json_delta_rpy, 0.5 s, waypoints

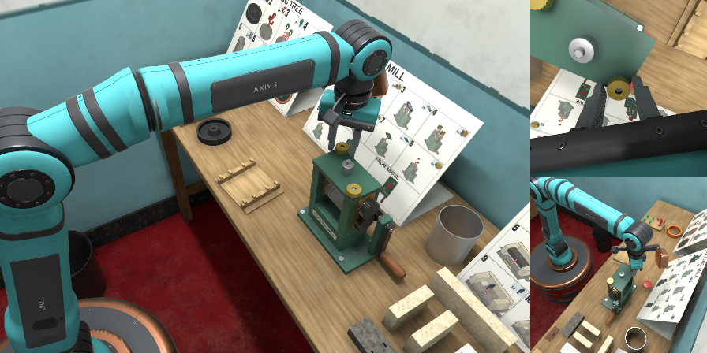R 749 -173 219, 0 0 -100, -50 86 0, 35. Camera 226 -553 800, 43 53 -73, 77 -64 0

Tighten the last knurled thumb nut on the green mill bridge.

{"arm": {"position": {"x": -0.4, "y": 0.4, "z": -0.8}, "rotation": {"roll": 0.0, "pitch": 0.2, "yaw": 7.1}, "grip": 0.00}}
